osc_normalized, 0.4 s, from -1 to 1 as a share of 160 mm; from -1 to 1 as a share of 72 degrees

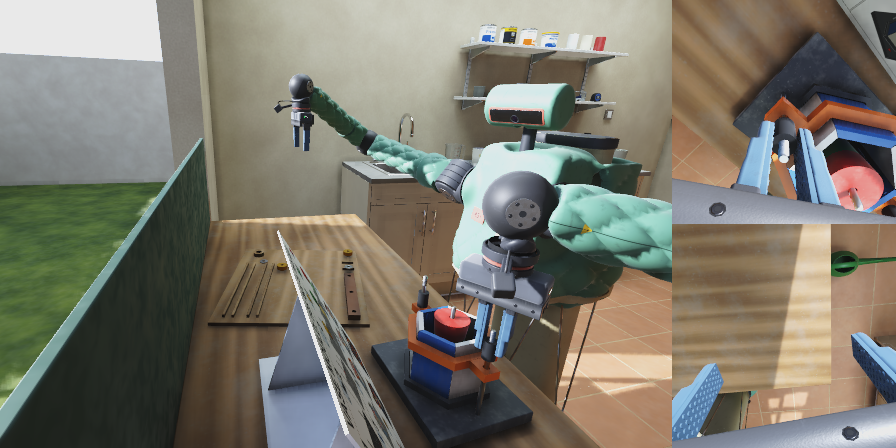R 568 -557 1175, 0 0 -100, 0 -100 0, 110. L 599 460 1015, 0 0 -100, 45 -89 0, 19. Camera 991 786 1344, -37 -87 -32, -92 38 3

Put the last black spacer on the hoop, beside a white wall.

[0.000, 0.000, 0.000, 0.000, 0.000, 0.000, -1.00, 0.002, 0.002, -0.088, 0.000, 0.000, 0.000, 1.00]
